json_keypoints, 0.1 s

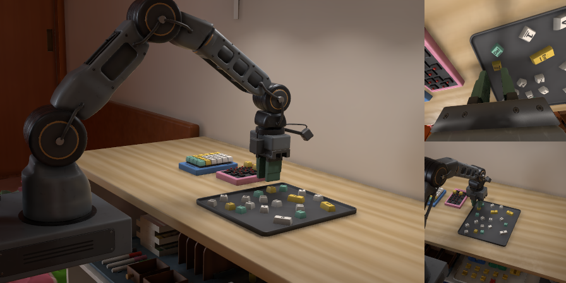R 553 -89 49, 0 0 -100, -6 -100 0, 24. Base. Camera -307 -1103 407, 55 81 -21, 83 -56 2
{"arm": {"points": [552.9, -89.7, 168.6, 554.1, -67.3, 48.6, 551.4, -111.3, 48.5]}, "base": [0.0, 0.0, 0.000]}

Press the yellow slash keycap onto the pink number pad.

{"arm": {"points": [551.8, -94.5, 162.5, 552.0, -72.2, 42.6, 551.3, -116.2, 42.5]}}
